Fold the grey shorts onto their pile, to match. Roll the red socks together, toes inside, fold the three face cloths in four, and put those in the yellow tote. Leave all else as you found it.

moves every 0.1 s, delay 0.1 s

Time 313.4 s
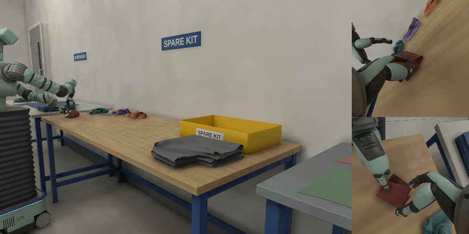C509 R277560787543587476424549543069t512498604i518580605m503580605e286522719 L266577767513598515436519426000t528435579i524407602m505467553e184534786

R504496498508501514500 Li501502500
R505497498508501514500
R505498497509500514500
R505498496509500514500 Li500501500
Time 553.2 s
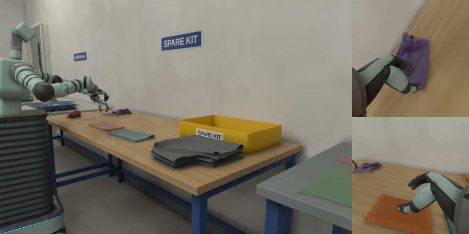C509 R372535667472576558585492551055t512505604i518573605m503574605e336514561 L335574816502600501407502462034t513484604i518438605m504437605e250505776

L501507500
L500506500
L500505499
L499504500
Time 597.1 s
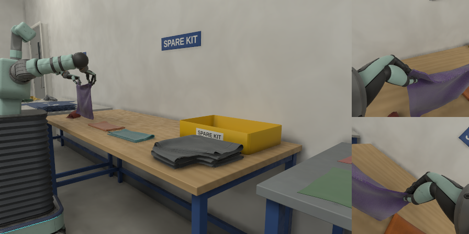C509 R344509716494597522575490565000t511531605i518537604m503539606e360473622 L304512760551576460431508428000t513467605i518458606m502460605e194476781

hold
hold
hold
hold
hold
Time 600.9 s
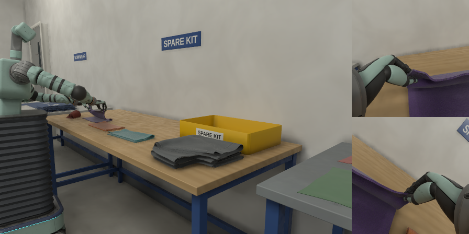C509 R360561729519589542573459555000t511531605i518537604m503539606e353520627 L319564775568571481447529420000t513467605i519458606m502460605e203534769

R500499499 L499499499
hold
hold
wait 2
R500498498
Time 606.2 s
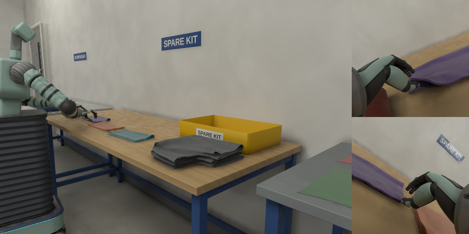C509 R344573713535579551569442542021t513523604i518556605m504556605e342539613 L307571764560580499443542429024t513479604i518442605m504443605e194542760

R503482491496496508500 L495479499502509509500
R505479491495496508500 L496478499502510510500
R506478491495496509500 L497479499502511510500e508458527
R506478492496496508500 L499480500502512508500e508459523
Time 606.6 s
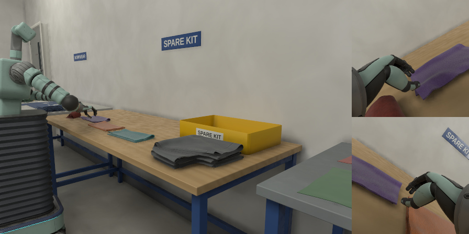C509 R345566709523585548573452550021t513523604i518556605m504556605e348532608 L304564763549587494429536439024t513479604i518442605m504443605e194528771

R507479493496497507500 L500482500502512506500e508463518
R508480493497497507500 L501483500503513506500e508466515
R509480493497497507500 L502484500503513506500
R510479493497497507500 L503484500502513506500
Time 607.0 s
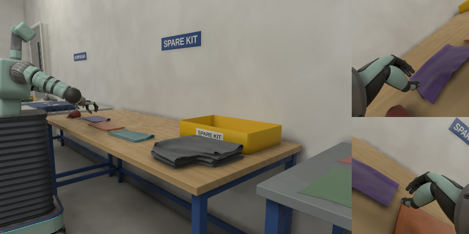C509 R347559706512589544575463555021t513523604i518556605m504556605e354521604 L304557763539591490417530452024t513479604i518442605m504443605e197512779

R510480493497497507500 L503485501502513506500
R511480493497497507500e509469492 L504485501502513506500
R511479494497497507500 L506486501503512506500
R512479494497497507500 L507487501503512506500
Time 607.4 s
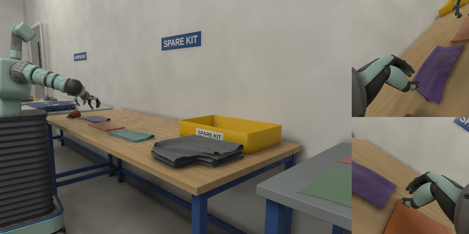C509 R352550703499592539575475561021t513523604i518556605m504556605e358508600 L305551764527595487406523473024t513479604i518442605m504443605e202499783

R513480494497497507500 L507488501502512506500
R512484496497498506500 L507490501502510504500
R508488497498498504500 L505492500502508503500
R504492498 L502495499
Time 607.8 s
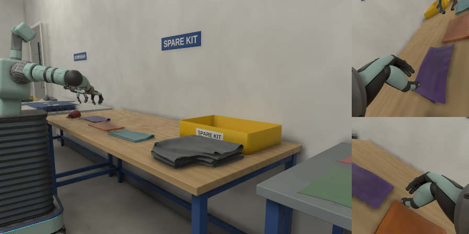C509 R357543701489593535575484564021t513523604i518556605m504556605e360497597 L308547765517598487402516489024t513479604i518442605m504443605e207492785

hold
hold
hold
L500505495501497499500t500506500i500494500m500494500
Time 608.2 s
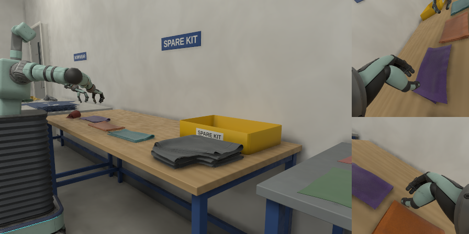C509 R358540701487593534574487566021t513523604i518556605m504556605e360495597 L309546765515598487401514494024t513479604i518442605m504443605e209491785

L500512490502494499500t500512500i500488500m500488500
L500518485504492498500t500513500i500488500m500487500
L500522482505489496500m500492500
L500523482506487496500
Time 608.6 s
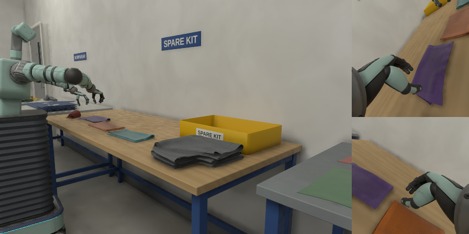C509 R358541701487593534574487566021t513523604i518556605m504556605e360495597 L309552760518598493403517485046t513490604i518431605m504431605e210497785

L500522484506487496500
L500522487506488496500
L500520490506488496500
L499518493505488496500
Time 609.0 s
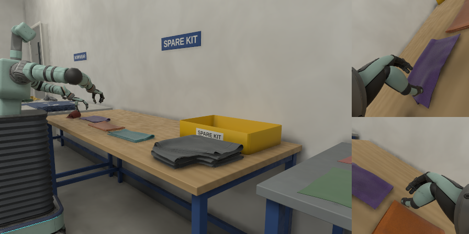C509 R358540701487593534574487566021t513523604i518556605m504556605e360495597 L310562755524597505408524469050t513492604i518429605m504429605e212514781

L499518496505489496500
L499517498504492497500
L499516499502493498500e502517490
L499515500501494498500e502514492
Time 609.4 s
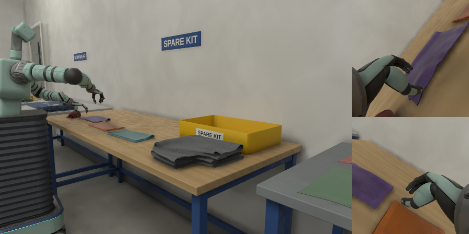C509 R358541701487593534574487566021t513523604i518556605m504556605e360495597 L310569754528595514415531458050t513492604i518429605m504429605e213528775

L499513501501494498500e501513492
L499509502501495498500
L499505503501496499500
L499503502
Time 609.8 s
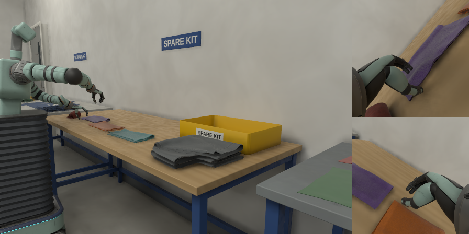C509 R358540701487593534574487566021t513523604i518556605m504556605e360495597 L310576755529594517420534451050t513492604i518429605m504429605e213533772

hold
hold
hold
L500499501
L501499502
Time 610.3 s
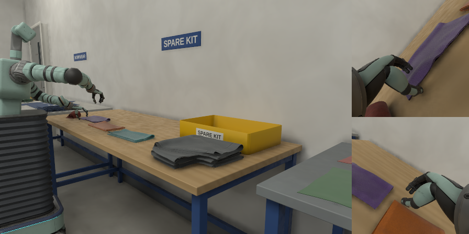C509 R358541701487593534574487566021t513523604i518556605m504556605e360495597 L310576755528594518420534450050t513492604i518429605m504429605e213534771

L503499504
L503499505
L503499506t499500500
L503499506
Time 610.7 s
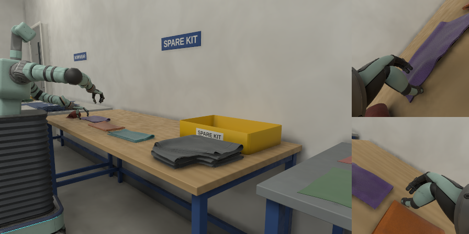C509 R358541701487593534574487566021t513523604i518556605m504556605e360495597 L311576757528594518420534450051t513493604i518429605m504429605e214533771

L503499505
L503500506t499499500
L504500506
L503500505
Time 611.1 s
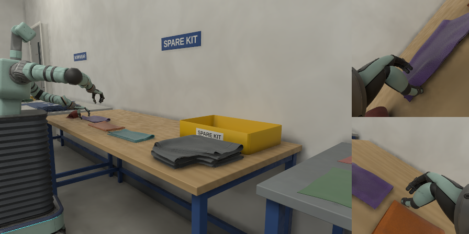C509 R358540701487593534574487566021t513523604i518556605m504556605e360495597 L313576760528594518420534450051t513493604i518429605m504429605e214532772

L502500504
L502500504
hold
hold
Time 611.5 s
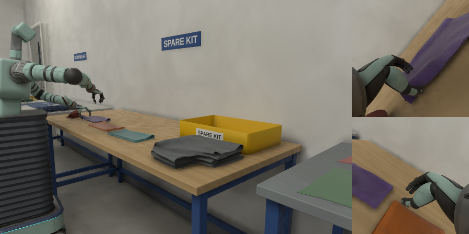C509 R358541701487593534574487566021t513523604i518556605m504556605e360495597 L314576762528594518420534450051t513493604i518429605m504429605e215532773

hold
Lt500494500i500506500m500505500
L498500499
L497500499m500505500
L497499498t500496500i500505500m500505500
Lt500496500i500505500m500505500
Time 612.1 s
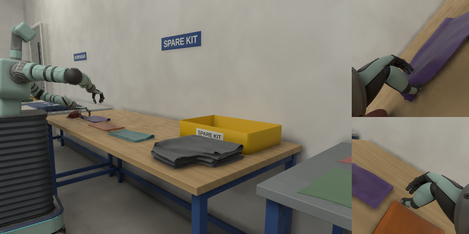C509 R358541701487593534574487566021t513523604i518556605m504556605e360495597 L314577761528594518420534450042t513488604i518434605m504433605e215532772

L498499498t500496500m500505500
Lt500496500i500504500m500505500
L498499499t500496500i500504500m500505500
L498498499t500496500m500505500
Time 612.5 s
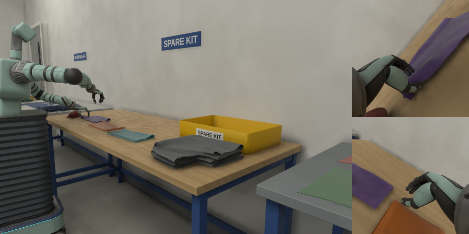C509 R358540701487593534574487566021t513523604i518556605m504556605e360495597 L313577761529594518420534450031t513484604i518440605m504440605e214532772

L498498498t500496500i500503500m500505500
L497499498t500496500i500503500m500505500
Lt499496500i500503500m500505500
L498498499t499496500i500503500m500505500
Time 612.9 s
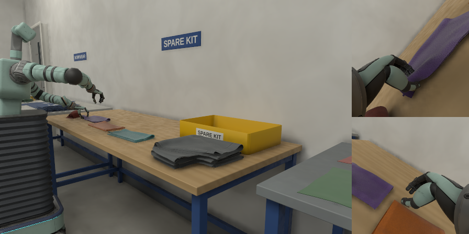C509 R358541701487593534574487566021t513523604i518556605m504556605e360495597 L313577761529594518420534450023t513480604i518443605m504445605e214532772

L498498499t500496500i500503500m500505500
L498499498t500495500i500504501m500505500
L498499498t500495500m500506500
L497499499t500495500i500505500m500506500
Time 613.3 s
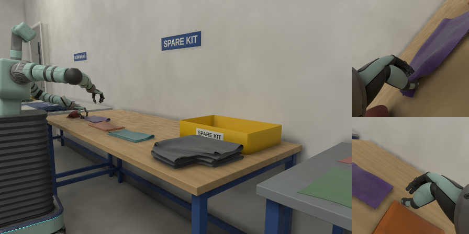C509 R358541701487593534574487566021t513523604i518556605m504556605e360495597 L312577760529594518420534450013t513475605i518447605m504451606e213532772

L497499499t500494499i500507499m500507499
Lt500493500i500507500m500508499
Lt499498499i500506499m500508498
Lt499498499i500508499m500503498
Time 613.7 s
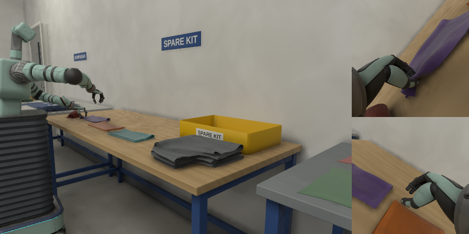C509 R358541701487593534574487566021t513523604i518556605m504556605e360495597 L311577760529594518420534450007t514473605i518452606m503455607e213532772

Li500508498
hold
Lt500492498i499504498m500505498
Lt500483495i498508496m501507497
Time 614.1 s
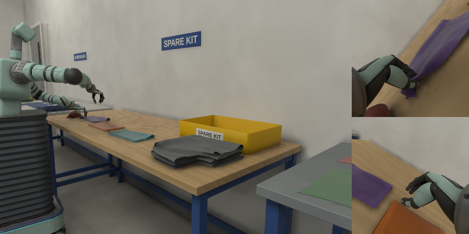C509 R358541701487593534574487566021t513523604i518556605m504556605e360495597 L311577760529594518420534450007t513476605i519457606m503456606e213532772

L500497500501500499500t501476491i498513494m501510495
L500494501502500498500t502474491i499513494m501510495
L500491501502500496500
L500488502502500495500e499496502
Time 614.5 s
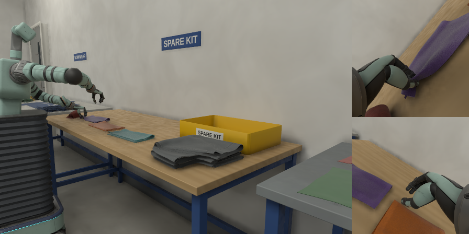C509 R358541701487593534574487566021t513523604i518556605m504556605e360495597 L312576760530593519421536450004t512475605i516459605m504458606e213532772

L500487502503500495500i501513494
L501487502503500496500m500509495
L501490501502500497500
L501492501502500497500
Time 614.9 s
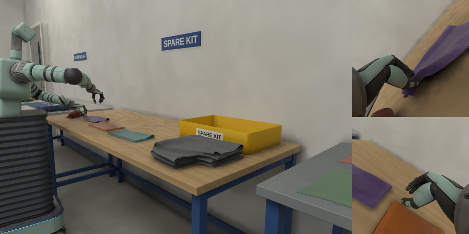C509 R358541701487593534574487566021t513523604i518556605m504556605e360495597 L312571761536590523424543452003t513473605i518458606m505458606e211531772

hold
hold
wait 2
L499497500
L500496501
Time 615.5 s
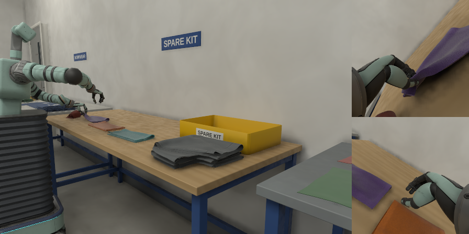C509 R358541701487593534574487566021t513523604i518556605m504556605e360495597 L313570762538589524425545452003t513473605i519458606m505458606e211531772

L501494502
L502493502
L502493502
L501494502
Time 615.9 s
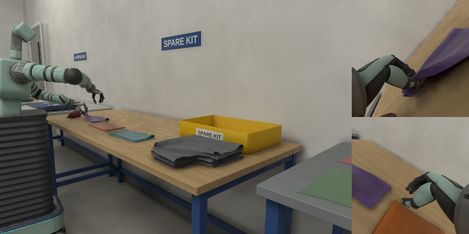C509 R358541701487593534574487566021t513523604i518556605m504556605e360495597 L313568763538589524425545452003t513473605i519458606m505458606e212530773

L501495502
L501496501
L500497500
hold
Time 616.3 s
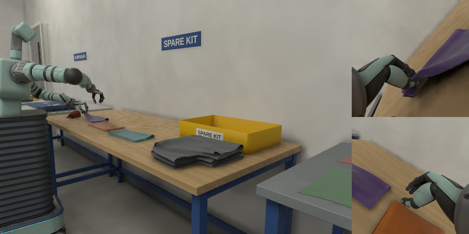C509 R358541701487593534574487566021t513523604i518556605m504556605e360495597 L314566764538589524425545452003t513473605i519458606m505458606e212530774

hold
hold
hold
L499498500
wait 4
Lt502478492i497512495m499508496
Lt501487496i498503498m498502498
Lt500497499i499493500m498493499
Lt500500499i499491500m498491499
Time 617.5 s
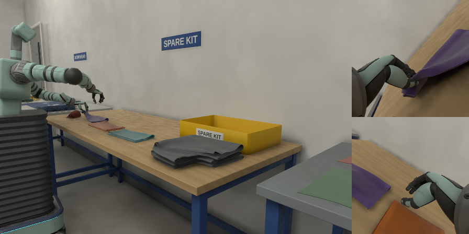C509 R358541701487593534574487566021t513523604i518556605m504556605e360495597 L314566764538589524425545452004t513473605i519457606m505457607e212529774

Li499491499m499492499
Lt500502500i499494499m500494499
Li500497499m500497499
Li500501500m501500500
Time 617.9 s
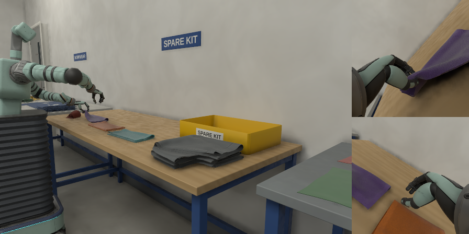C509 R358541701487593534574487566021t513523604i518556605m504556605e360495597 L314566764538589524425545452014t513474604i518447605m503447605e212529774

Lt500499500m500501500
Lt500493499
Lt501486496i500506498m500503499
Lt501484494i500508497m500505498
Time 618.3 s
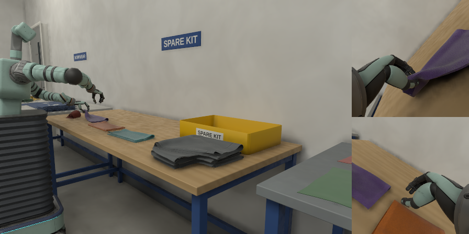C509 R358541701487593534574487566021t513523604i518556605m504556605e360495597 L314566764538589524425545452014t513474605i518447605m504447605e212529774

Lt501491497i500505498m500504499
Lt500496499i500502500m500502500
Lt499498500i499500500m500501500
Lt499499500
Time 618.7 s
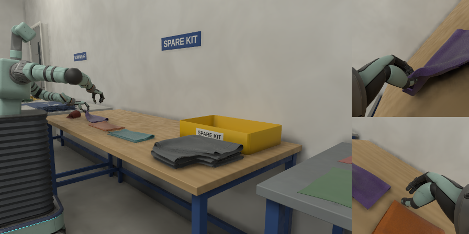C509 R358541701487593534574487566021t513523604i518556605m504556605e360495597 L314566764538589524425545452006t514467603i518450604m503448605e212529774

Lt499499500i499500500
Lt499500500i501500500
Li501500500m500501500
Lt499500500
hold
Lt499501500i500499500m500500499
Lt499503500i500498500m500499499
Lt499506500i500497500m500497500
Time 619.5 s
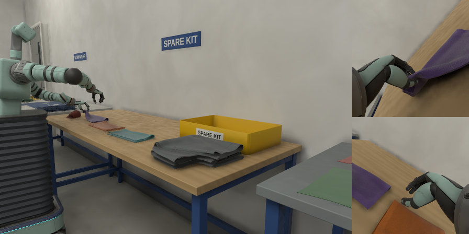C509 R358541701487593534574487566021t513523604i518556605m504556605e360495597 L314566764538589524425545452010t513470604i518448605m503447605e212529774

Lt500506500i500497500m500497500
Lt500505500
Lm500499500
hold
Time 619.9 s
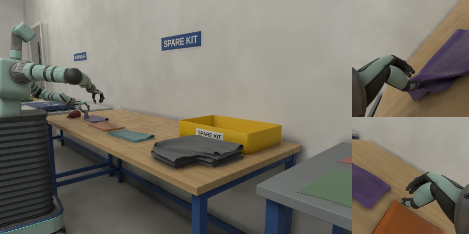C509 R358541701487593534574487566021t513523604i518556605m504556605e360495597 L314566764538589524425545452020t513477604i518444605m503444605e212529774

hold
hold
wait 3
L500498493501499498500t500506500i500494500m500494500
L501498485502498497500t500510500i500490500m500490500
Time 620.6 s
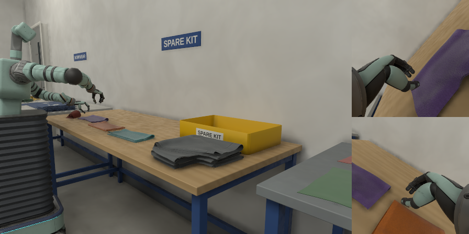C509 R358541701487593534574487566021t513523604i518556605m504556605e360495597 L314566764538589524425545452021t513477604i518444605m503444605e212529774

L502498477503498496500e509519487
L503498472504497494500e510523483
L502499473505496493500e510525480
L501500476505496494500e508523480
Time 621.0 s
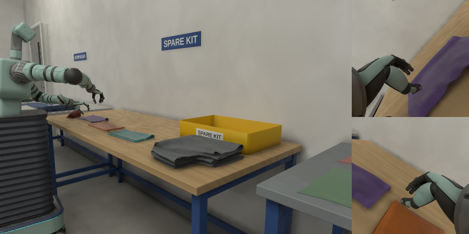C509 R358541701487593534574487566021t513523604i518556605m504556605e360495597 L315566755543585529430552452039t512486604i518434605m503435605e215537768

L501505478504497495500e507520480
L500510480503497495500e505518481
L499513483503497495500e504515482
L499514487503497496500
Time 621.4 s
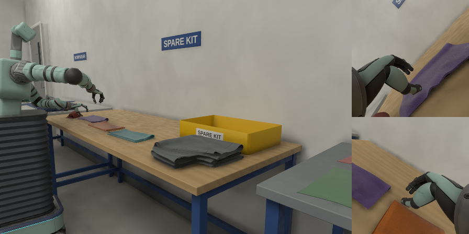C509 R358540701487593534574487566021t513523604i518556605m504556605e360495597 L316568746548580537437561452041t512487604i518434605m503434605e218547759

L500513494
L502511499
L503507502
L503502504
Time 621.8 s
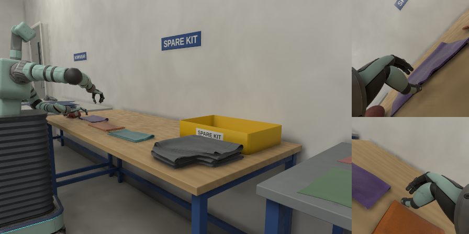C509 R358541701487593534574487566021t513523604i518556605m504556605e360495597 L317574743550577540440564452041t512487604i518434605m503434605e218550755

L504500505
L504499505
L505499505
L505499506
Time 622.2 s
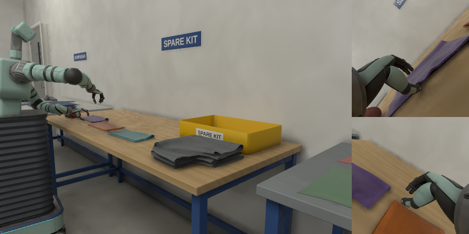C509 R358541701487593534574487566021t513523604i518556605m504556605e360495597 L319575744550577540440564452040t512487604i518434605m503434605e220550755

L504498505
L504498505
L503497505e505496505
L501496505
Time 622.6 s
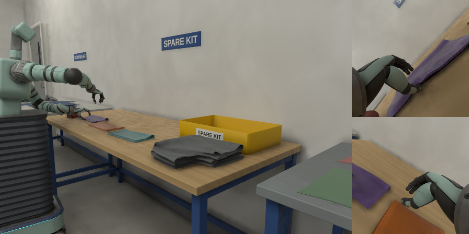C509 R358541701487593534574487566021t513523604i518556605m504556605e360495597 L321575747550577540440564451041t512487604i518434605m503434605e221549756

L500496504
L500496503
hold
hold
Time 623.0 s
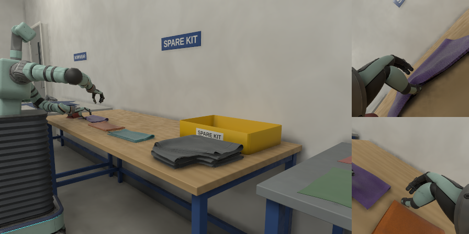C509 R358541701487593534574487566021t513523604i518556605m504556605e360495597 L322574749550577540440564452041t512487604i518434605m503434605e222548758

hold
L500499500497500503500t500495500i500505500m500505500
L500499500494500507500
L500499500493500509500t500495500
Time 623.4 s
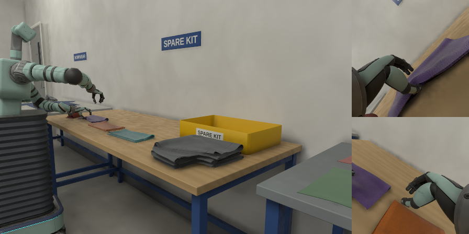C509 R358541701487593534574487566021t513523604i518556605m504556605e360495597 L322574749547580538438560450036t513485604i518436605m503437605e222547758

L500500500492500510500t500496500i500504500m500505500
L499500500493500509500t500496500i500504500m500505500e507496503
L498499500494500508500t500496500i500504500
L498499499495500506500t500496500i500504500m500505500
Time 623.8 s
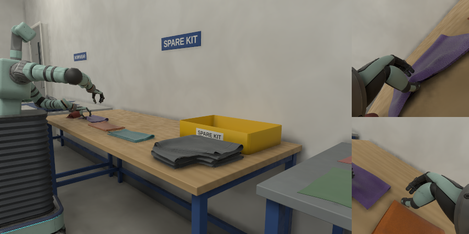C509 R358541701487593534574487566021t513523604i518556605m504556605e360495597 L322575749535589529431545444026t513481604i518441605m503442605e224546759

L498499498496500504500t500496500i500504500m500505500
L498499498498500503500t500496500i500504500m500505500
L498499498499500502500t500496500i500504500m500505500
L498499499t500496500i500504500m500505500
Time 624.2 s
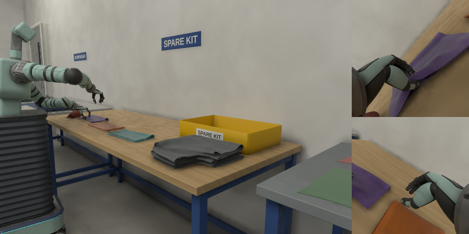C509 R358541701487593534574487566021t513523604i518556605m504556605e360495597 L321575748530592524428538442018t513477604i518446605m503447605e225546759

L497499499t500496500i500504500m500505500
L497500499t500496500i500504500m500505500
Lt500495500i500504500m500505500
Lt500495500i500504500m500505500
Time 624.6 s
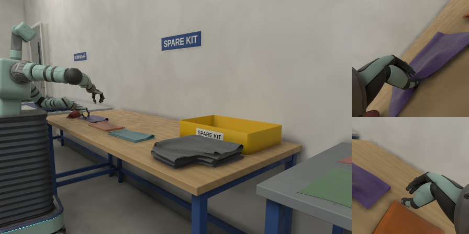C509 R358541701487593534574487566021t513523604i518556605m504556605e360495597 L321576748529593524428538442007t513472605i518451605m503454605e224546759

Lt500495500i500504500m500506500
Lt500494499i500505500m500506499
Lt500493499i500505500m500506499
Lt500497499i500506499
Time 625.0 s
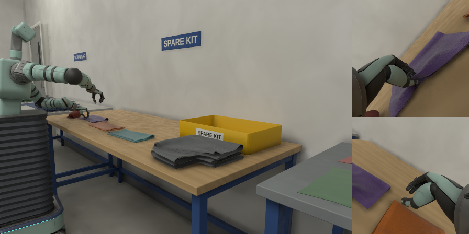C509 R358541701487593534574487566021t513523604i518556605m504556605e360495597 L321576748529593524428538442002t513470605i518454606m503457607e224546759

Li500507498m501503498
Lt500490497i499505498m501505497
L499497500500500499500t501482494i498509496m501507496
L500494501501500498500t502475490i498513494m501509495
L500492502502500498500t502474490i499515494m501510495
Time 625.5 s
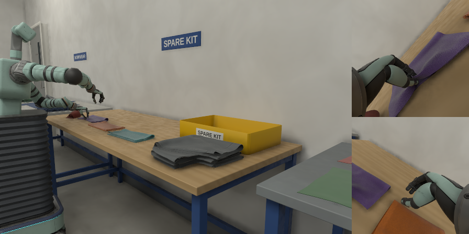C509 R358541701487593534574487566021t513523604i518556605m504556605e360495597 L321576748530592524428538442000t513471605i518457606m503458606e224546759

L500491503503500497500t503475490
L501490503503500496500
L501490503503500496500i502514494
L500492503502500497500
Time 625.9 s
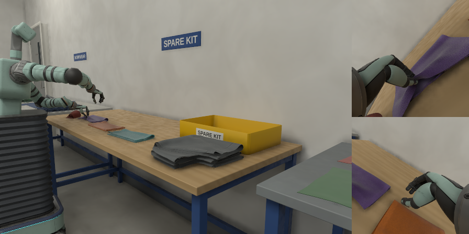C509 R358541701487593534574487566021t513523604i518556605m504556605e360495597 L321572749534590527430543443000t512470605i514458605m505459606e224546760

L500494502502500498500
hold
hold
L499498500
